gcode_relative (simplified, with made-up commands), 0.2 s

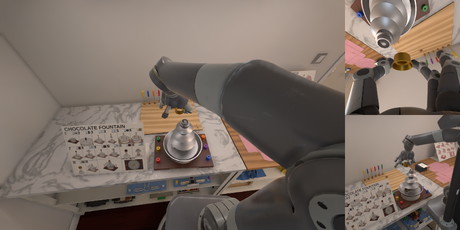R 503 147 345, 44 -17 -88, 46 89 6, 41, tips 0 -34 175, 30 95 176, 0 30 177, -30 96 176. Base. Camera 21 160 782, 70 3 -71, 4 -100 0

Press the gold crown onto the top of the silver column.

G91 G1 X-31.8 Y-17.3 Z10.7 A-0.1 B-0.2 C-1.2 S26.2
